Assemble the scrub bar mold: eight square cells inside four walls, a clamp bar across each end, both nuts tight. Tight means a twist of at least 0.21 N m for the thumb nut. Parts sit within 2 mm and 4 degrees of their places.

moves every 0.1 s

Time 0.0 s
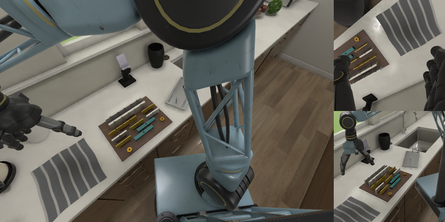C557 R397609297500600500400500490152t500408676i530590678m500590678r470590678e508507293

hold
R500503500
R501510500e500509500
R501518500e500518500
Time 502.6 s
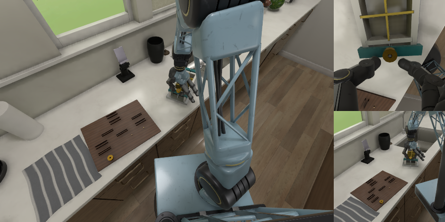C557 R520662394500600499583499445034t500471676i530624657m500528678r470624657e520510313

R508500513
R505500509
hold
R500500500
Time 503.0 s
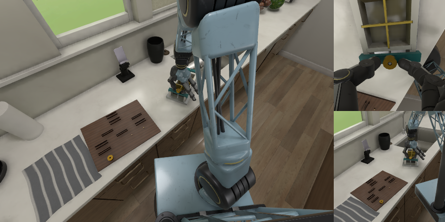C557 R521662397500600499583499445034t500471676i530625657m500528678r470625657e520512316

hold
hold
R500500500500501500500t500502500m500498500
R500500500500502500500t500505500m500495500
R500500500500504500500t500509500m500491500
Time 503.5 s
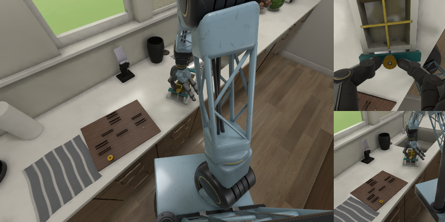C557 R522662397500600499582499443030t500473675i530625657m500526678r470625657e520512316

R500500500500508500500t500504500m500491500
R500500500500522500500t500499500m500499500
R500500500499535500500t500502499i500498502m500496498r500498502
R500500500499543500500t500504498i500494505m500493497r500493506
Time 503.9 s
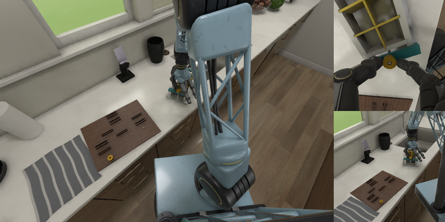C557 R521662397500600498557499418027t500474676i530624657m500524678r470624658e517512315

R500500500500544500500i500493506
R500500500500544500500t500505499i500492506m500493498r500492506
R500500500500541500500i500492506r500492506
R500500500500526500500i500492506r500492506
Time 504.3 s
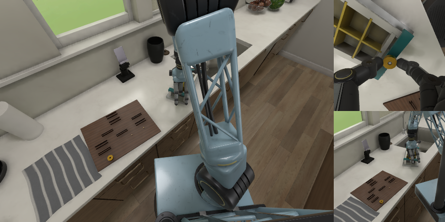C557 R522662397499600499502499400025t500476675i530615665m500524678r470614665e510514314

R499500500500510500500i500492505r500492505
R500500500i500492505r500492505
R500500500500500500500i500492505r500492505
Ri500493504r500492504
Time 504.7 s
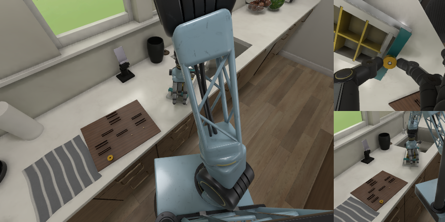C557 R522662397499600499498499400025t500476676i530605671m500524678r470605671e509514314

R500500500500499500500t500502499i500499501m500496499r500498501
R499500500500497500500t500501500i500504497m500500501r500504497
R499500500500491500500t500499500i500505497m500501500e498500500
R500500500500483500500
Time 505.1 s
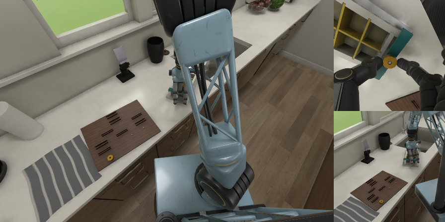C557 R521662397499600499506499400027t500475676i530607669m500525678r470607670e509514314

R500500500500472500500t500499500m500501499r500502499
R501500500500460500500t500498500m500501500
R501499500500451500500t500497500m500503500
R500500500501448500500t500497500
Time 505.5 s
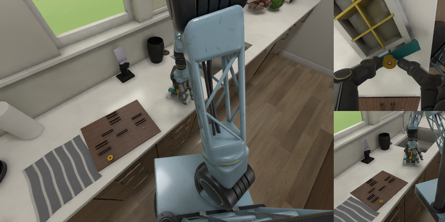C557 R522662397500600498560499420031t500473676i530608669m500527678r470608669e514513315

R500500500501448500500t500497500i500504497m500501500r500504498
R500499500500449500500i500510493r500510493
R500499500500449500500i500512492r500512492
R500500500500450500500i500511492r500511492
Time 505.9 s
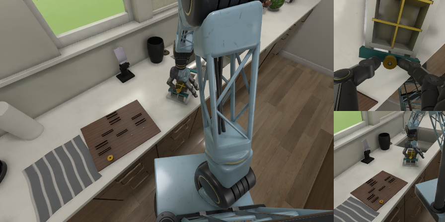C557 R522662397501600499598499481034t500470676i530618662m500528678r470619662e521511316

R501500499500450500500i500507494r500507494
R500499500500450500500i500504496r500504497
R500499500500450501500i500503497r500502498
R500500500500451501500r500504496
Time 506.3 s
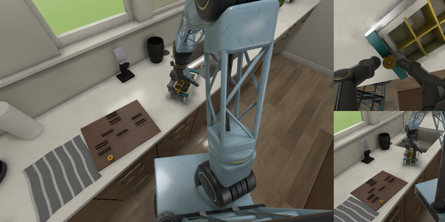C557 R522662397501600499587499550034t500470676i530624657m500528678r470623658e527510317

R501500500500451500500r500502498
R500500500500450500500
R500500500500450500500i500501500
R501500499500450500500
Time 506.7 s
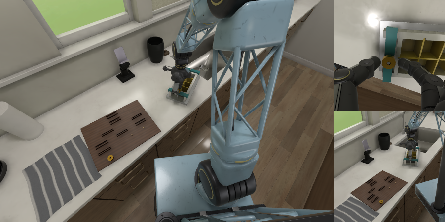C557 R521662397501600500534499594034t500470676i530625656m500528678r470625657e533510318

R500500499500451500500
R500499500500451500500
R500500500500451500500
R501500500500452501500
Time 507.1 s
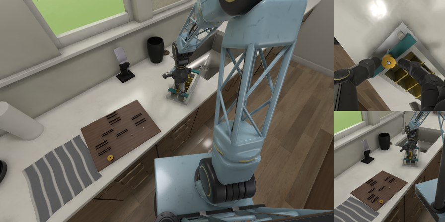C557 R521662397501600501465500594034t500470676i530625657m500528678r470625657e539510318

R500500500500452501500
R501499500500452500500
R500500500501452500500
R500500500500452500500
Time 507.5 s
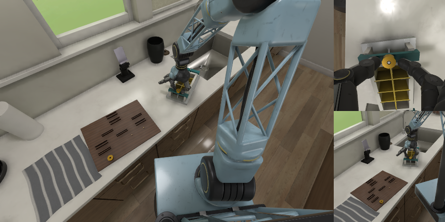C557 R521662397500600502414499551034t500470676i530625657m500528678r470625657e546510319

R501500500500452500500
R501500501500452500500
R500500500500452500500
R500500500500451500500
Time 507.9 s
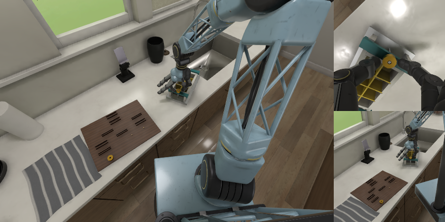C557 R521662397499600501401500485034t500470676i530625657m500528678r470625657e552511321

R500500500500450500500
R501500500500450500500
R500500500500450500500
R500500500500451500500
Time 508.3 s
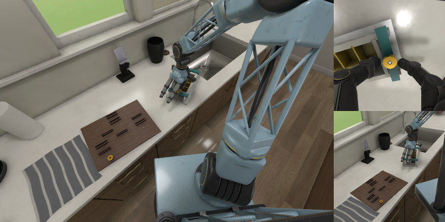C557 R521662397499600500435499424034t500470676i530625657m500528678r470625657e560512323

R500499500500450500500
R500499500500450500500
R500500500500449500500
R500500500500448500500
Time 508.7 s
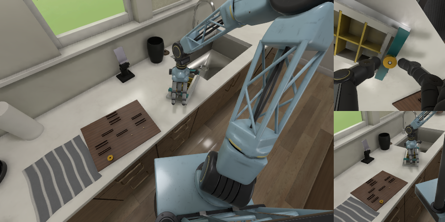C557 R521662397500600499502499400034t500470676i530625657m500528678r470625657e568515325

R500500500500448500500
R501500501500453501500
R500500500500471501500
R500500500
